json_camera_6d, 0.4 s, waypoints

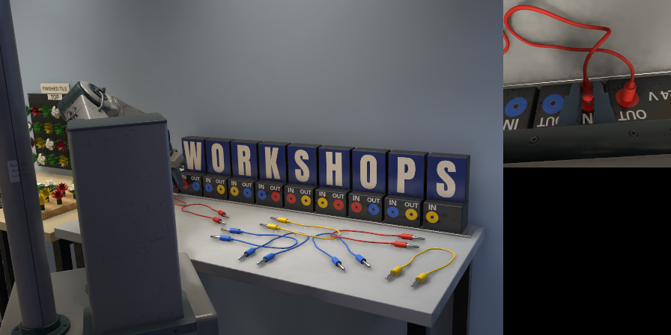R -238 54 1739, 29 77 57, -84 -9 54, 13. Base. Camera 1371, -5 -97 -23
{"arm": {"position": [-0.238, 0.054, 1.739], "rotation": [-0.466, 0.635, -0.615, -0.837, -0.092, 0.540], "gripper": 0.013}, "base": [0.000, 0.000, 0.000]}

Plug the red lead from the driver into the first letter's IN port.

{"arm": {"position": [-0.225, 0.049, 1.755], "rotation": [-0.463, 0.649, -0.604, -0.836, -0.095, 0.540], "gripper": 0.000}, "base": [0.000, 0.000, 0.002]}
